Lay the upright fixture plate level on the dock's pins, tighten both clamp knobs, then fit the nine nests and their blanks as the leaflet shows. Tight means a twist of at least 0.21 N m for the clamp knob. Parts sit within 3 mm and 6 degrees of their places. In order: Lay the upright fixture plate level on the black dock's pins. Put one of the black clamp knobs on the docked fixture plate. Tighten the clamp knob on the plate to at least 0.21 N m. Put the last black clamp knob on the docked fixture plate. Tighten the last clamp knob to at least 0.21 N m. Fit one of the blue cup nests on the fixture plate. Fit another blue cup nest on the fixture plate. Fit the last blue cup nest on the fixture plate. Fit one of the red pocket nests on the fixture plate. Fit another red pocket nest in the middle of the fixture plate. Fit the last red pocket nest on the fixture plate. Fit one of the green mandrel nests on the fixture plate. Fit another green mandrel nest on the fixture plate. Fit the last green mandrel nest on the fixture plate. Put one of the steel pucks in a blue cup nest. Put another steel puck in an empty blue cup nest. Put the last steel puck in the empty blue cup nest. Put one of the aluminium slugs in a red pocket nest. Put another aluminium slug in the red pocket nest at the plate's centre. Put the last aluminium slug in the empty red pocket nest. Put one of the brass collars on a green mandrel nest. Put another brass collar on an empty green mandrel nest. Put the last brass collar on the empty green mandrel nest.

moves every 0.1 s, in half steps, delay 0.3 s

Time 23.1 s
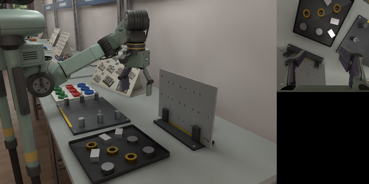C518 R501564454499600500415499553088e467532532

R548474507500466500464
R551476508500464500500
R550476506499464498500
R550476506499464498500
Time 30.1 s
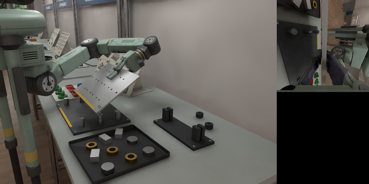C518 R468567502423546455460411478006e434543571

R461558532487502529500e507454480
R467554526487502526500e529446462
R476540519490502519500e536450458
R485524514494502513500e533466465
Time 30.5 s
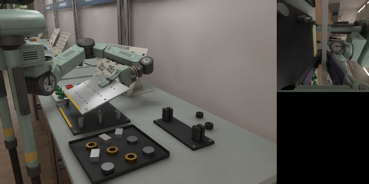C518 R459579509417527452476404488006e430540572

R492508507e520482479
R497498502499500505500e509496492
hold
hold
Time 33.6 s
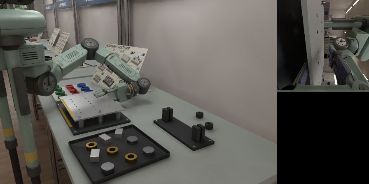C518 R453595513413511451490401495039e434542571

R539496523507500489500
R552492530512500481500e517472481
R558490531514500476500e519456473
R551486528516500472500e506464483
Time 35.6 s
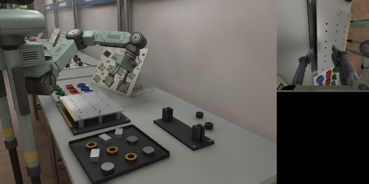C518 R471579523454585473427447458055e416530573

R507494505514500476500
R507494505515500475500
R507494505515500475500e470492501
R507494505514500476500e479510508
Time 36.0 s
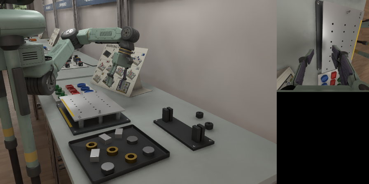C518 R473578524472594484418467453055e410530574

R507494505514500476500e485522514
R506494503510500481500e489516509
R503496501506500490500
R502500499502500496500
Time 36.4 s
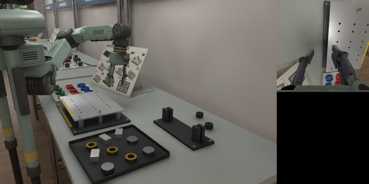C518 R475577525490599495414488451055e405529575

R500500500
hold
R500500500500500500500
hold
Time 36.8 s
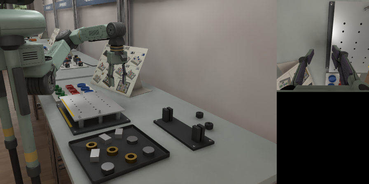C518 R475576525500600500413500450055e403531576

B498497499
B496492498
B494486497
B492480496
B490475495
B489471494
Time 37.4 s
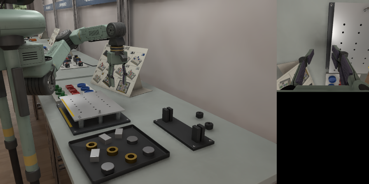C518 R476576523500600500413500451055e405531573

B487467493
B485464493
B483461492
B483459491
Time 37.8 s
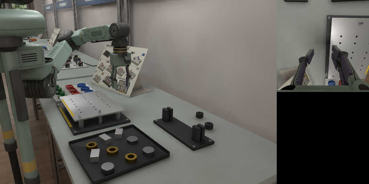C518 R482576509500600500412500452055e412531560

B483458491
B483459492
B483459492
B484460492
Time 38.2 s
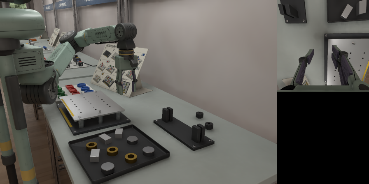C518 R489576491500600500411500454055e419531545

B485462492
B486466492
B487469493
B489473494
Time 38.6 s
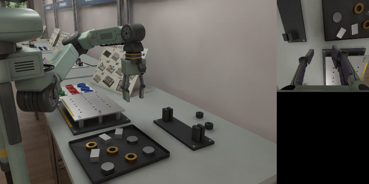C518 R497576470500600500410500456055e428531526

B491477495
B493483497
B495489498
B498494499
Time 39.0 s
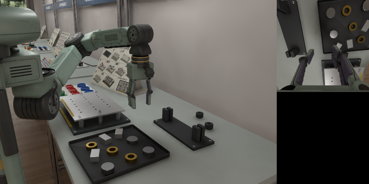C518 R503576451500600500409500458055e436531508

hold
hold
hold
hold
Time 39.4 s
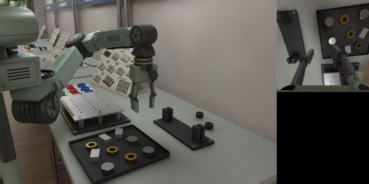C518 R505576446500600500409500459055e438531504

hold
R517502513500500500491
R538502529500498500500
R561504545
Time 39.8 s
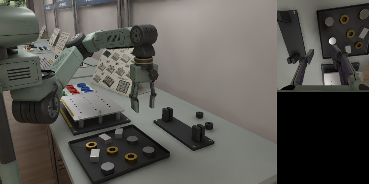C518 R505576447500600500409500459055e438531504

R576504555500498500500
R585506562
R586506564502496499500
R587506565
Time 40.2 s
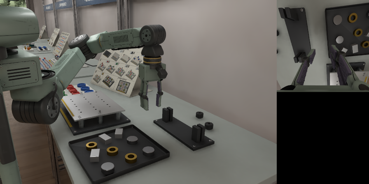C518 R515577454499600500409499458046e441532504

R585504562
R586504564501498497500
R586504564501496497500
R586506564
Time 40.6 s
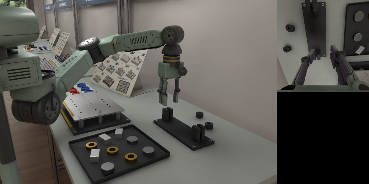C518 R536578469499600499410498456046e454536501

R586506564503496498500
R587508565
R585512562
R570536549502498496500
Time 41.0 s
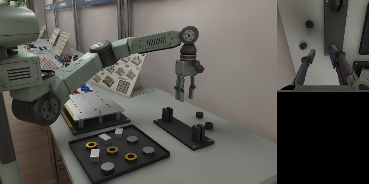C518 R554579483499600499411498454046e468539494

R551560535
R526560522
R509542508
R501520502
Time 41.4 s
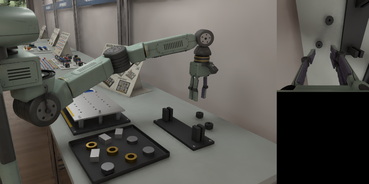C518 R568585492499600499412499452046e479542487

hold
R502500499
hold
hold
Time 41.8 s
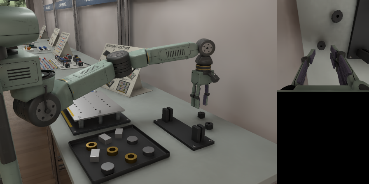C518 R570593494500600500412500452046e481547486

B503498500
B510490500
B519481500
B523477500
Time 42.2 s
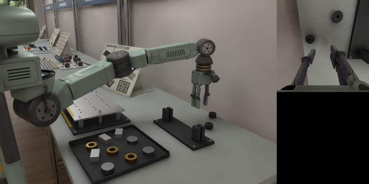C518 R570592494500600500412500452046e482547486

B521480500
B511490500
hold
R496496500
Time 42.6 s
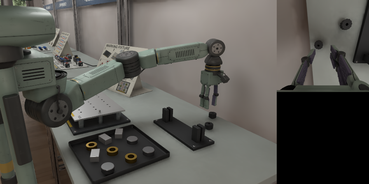C518 R583593493500600500412500452046e494547485

hold
hold
hold
hold
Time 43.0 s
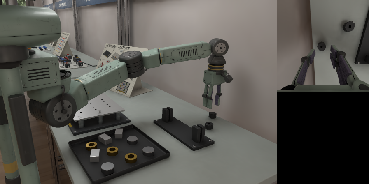C518 R583592493500600500412500452046e494547485

hold
hold
R504518500
R509536499
R510546501498500501500
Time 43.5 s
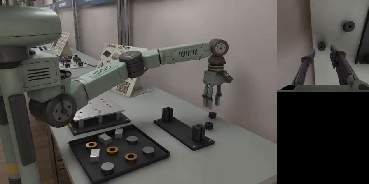C518 R583593493500600500412500452046e494547485

R505544501
R503538501
R500528500
R500516500
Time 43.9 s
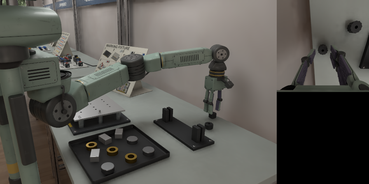C518 R585600493500600499412499452046e495550485

hold
hold
R500500500500500500474
hold
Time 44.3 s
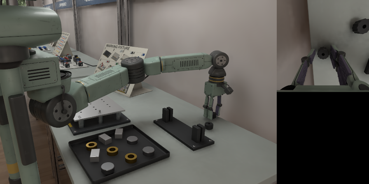C518 R585605493500600500412500452046e495553486

hold
hold
hold
hold
hold
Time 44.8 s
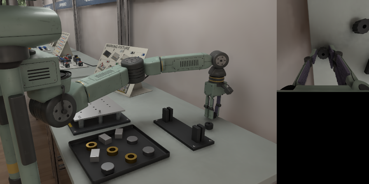C518 R585605493500600500412500452031e495553486

hold
hold
hold
hold
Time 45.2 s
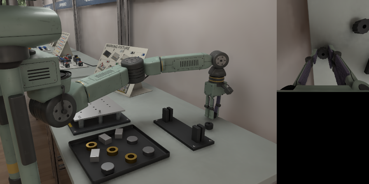C518 R585605493500600500412500452030e495553486

hold
R501500502
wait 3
R500478500
R500450500
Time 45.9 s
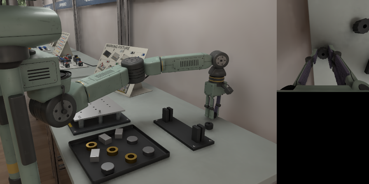C518 R585605493500600499412500452030e495553486

R497420499500498500500
R490406499500496500500
R466410494500490500500
R437430491500482500500
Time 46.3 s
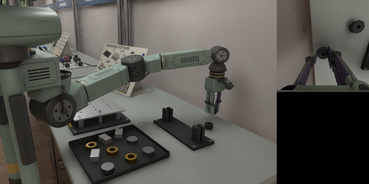C518 R585595493500600499412500452030e496548484

R411460490500476500500
R395486487498472501500
R391500485497470502500
R391502485498470504500
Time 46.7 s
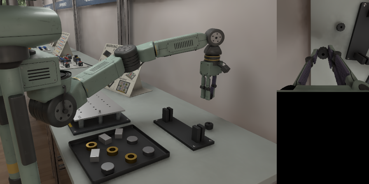C518 R573580492501600501419501442030e484540491

R390500486498468504500
R391500485498468501500
R390502483498470501500
R391502485497470502500
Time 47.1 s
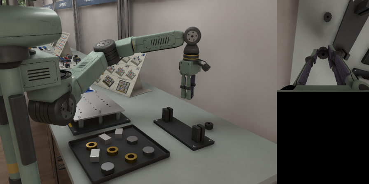C518 R552580489501600501431501427030e467537500

R390502486497468502500
R391500485498470504500
R391500485499470503500
R393502484498470501500
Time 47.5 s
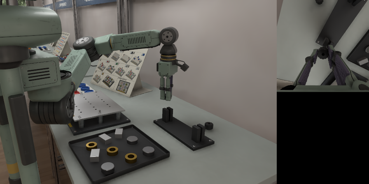C518 R529580486501600500450501413030e444535506

R391502485498470501500
R391502485499470503500
R391500485499468503500
R391500485497468502500
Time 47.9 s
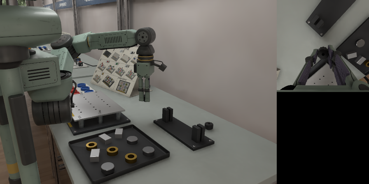C518 R506580482501600501471501404030e421533505

R391502485497470502500
R391502485498470501500
R396506484498470501500
R407514487498474501500
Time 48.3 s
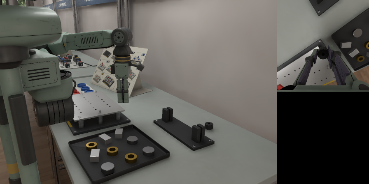C518 R482580479501600500493500400030e398533498

R437528491499482503500
R474534495499492503500
R495524499
hold
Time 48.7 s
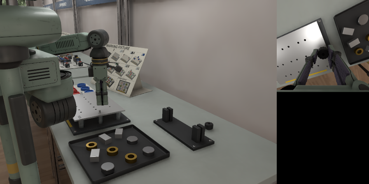C518 R461583476501600500514500401030e372541484

hold
R500500500
R499504503
R498506504
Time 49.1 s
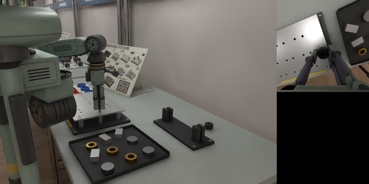C518 R460586476500600500515500401030e372542484

R499508503
R501508502
R500508500
R500510500
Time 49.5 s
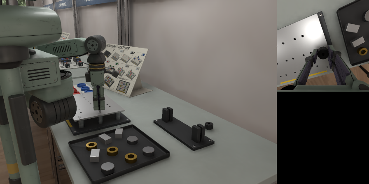C518 R460587477500600500515500401030e371542484

R500510500
R500508500
hold
hold
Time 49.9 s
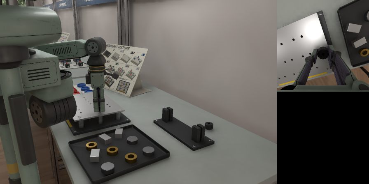C518 R460589477500600500515500401030e371543484

R498502501500544500500e502522511
R498502501500588500500e502522511
R498504501500608500500e501506502
R498504501500608500500e498498497
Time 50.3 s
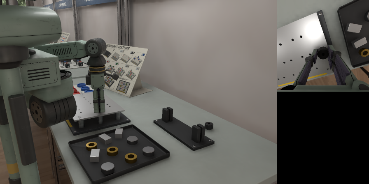C518 R460590477500600500504500400030e371545485

R498504501500606500500e499502498
R498504501500606500500e500504500
R498504501500606500500e498498497
R499504503500606500500e498496497
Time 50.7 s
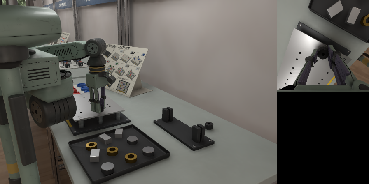C518 R460590477500600500431500428030e371546485

R498504504501608502500e501502502
R498504504501606502500e501502502
R498504504500610500500e498498497
R498504504500610500500e497496495
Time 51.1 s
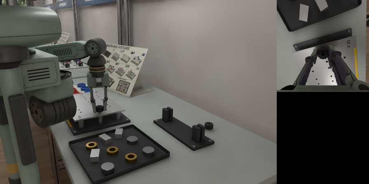C518 R460590476500600499401500487030e371545485

R498504504503606501500e500510504
R498504504502608499500e502512503
R499504505500608500500e505524513
R499504505501600502514
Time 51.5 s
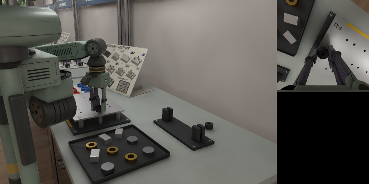C518 R460590476500600500428500570030e372546485

R499504505503566501511
R499502503500526500500
hold
hold
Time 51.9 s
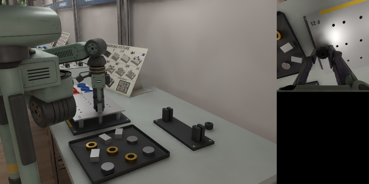C518 R460590477499600500484500599035e373551488

hold
R500500500500492500500
R500500500500454500500e488464479
R500500500500414500500
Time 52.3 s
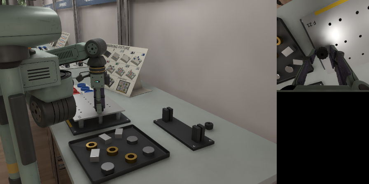C518 R460590477500600500488500599041e374553490

R499500498500394500500e482432457
R500500500502390499500
R500500500502392499500e489432453
R500500500499390498500e494458469
